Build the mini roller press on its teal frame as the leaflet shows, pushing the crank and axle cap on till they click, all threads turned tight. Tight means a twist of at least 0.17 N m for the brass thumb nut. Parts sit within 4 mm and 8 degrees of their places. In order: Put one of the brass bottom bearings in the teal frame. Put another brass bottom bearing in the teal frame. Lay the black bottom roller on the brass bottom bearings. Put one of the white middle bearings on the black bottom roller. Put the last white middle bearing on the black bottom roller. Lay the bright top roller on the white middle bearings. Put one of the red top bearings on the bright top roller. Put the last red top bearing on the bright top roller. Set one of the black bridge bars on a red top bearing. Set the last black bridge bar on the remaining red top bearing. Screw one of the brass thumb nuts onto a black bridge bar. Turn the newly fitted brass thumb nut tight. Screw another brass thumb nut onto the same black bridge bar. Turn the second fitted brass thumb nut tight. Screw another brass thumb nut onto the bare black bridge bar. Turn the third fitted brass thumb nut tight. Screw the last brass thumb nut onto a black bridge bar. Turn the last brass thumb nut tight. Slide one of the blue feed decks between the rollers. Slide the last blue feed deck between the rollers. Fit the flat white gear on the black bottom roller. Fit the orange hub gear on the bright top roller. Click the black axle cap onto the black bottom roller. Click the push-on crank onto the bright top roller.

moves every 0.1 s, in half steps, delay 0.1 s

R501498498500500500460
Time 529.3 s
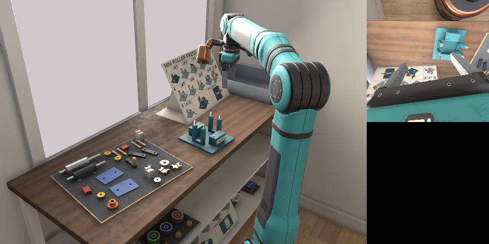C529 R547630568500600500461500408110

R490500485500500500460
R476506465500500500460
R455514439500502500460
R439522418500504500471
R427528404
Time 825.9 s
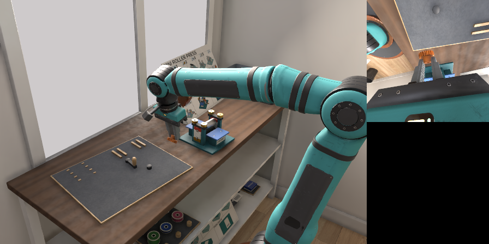C529 R494656504514598516424500565018

R575480593479500520500
R573482592479500520500
R577484594477500519500
R578484597477500519500
R582486602476500521500
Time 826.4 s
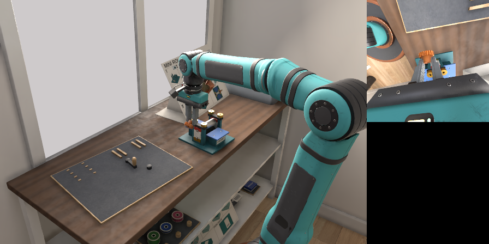C529 R510653524499600499424500565018

R587486609475500523500
R592488617472500523500
R596492621470500524500
R596494621469500526500
R598500621469500526500
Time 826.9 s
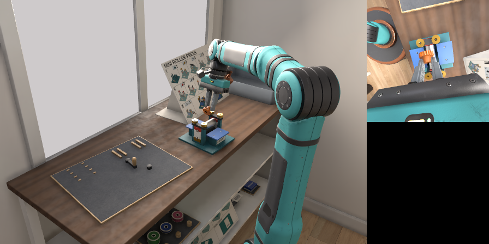C529 R528650548482596479424500565018

R596506617471500525500
R593518615471500525500
R582532602472500523500
R563550579476500521500
R537566547481500517500
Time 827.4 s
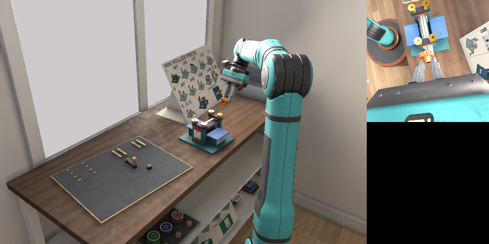C529 R547654573465584459424500565018

R507574511487500511500
R489572487
R479558476498500503500
R482538475
R489520484
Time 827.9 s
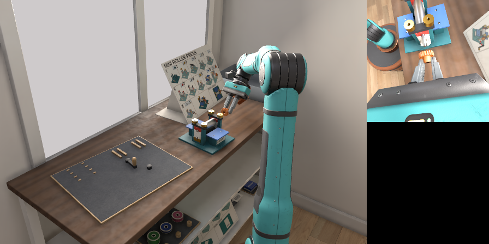C529 R547669574459578452424500565018

hold
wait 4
R502496497
R501496494
hold
hold
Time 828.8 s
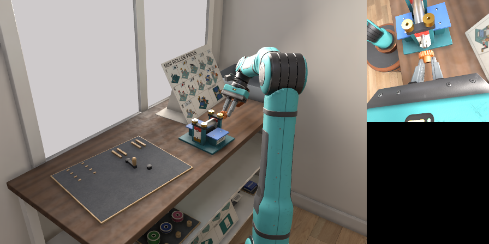C529 R547670574459578453424500565018

hold
R494498490
R489498484500502500500
R486498480
R489498484
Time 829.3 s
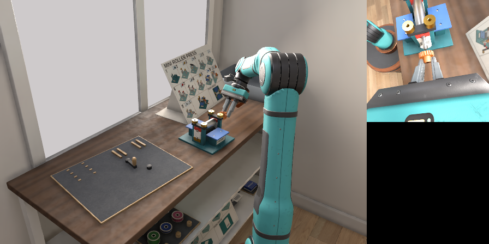C529 R546670572459578453424500565018

R490498485
R490498485
R489496484
R486496480
R484496479
